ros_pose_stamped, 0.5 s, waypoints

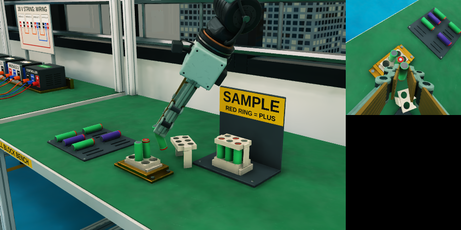R 335 -717 923, 50 20 -84, 59 -79 16, 20. Camera -346 -86 1231, 69 -67 -29, -70 -71 -2
pose: {position: {x: 0.3349, y: -0.7169, z: 0.9234}, orientation: {x: -0.904, y: -0.325, z: -0.279, w: 0.009}}
gripper: {position: 0.0196}

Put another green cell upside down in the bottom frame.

pose: {position: {x: 0.3264, y: -0.6955, z: 0.9099}, orientation: {x: -0.893, y: -0.242, z: -0.366, w: 0.099}}
gripper: {position: 0.0140}
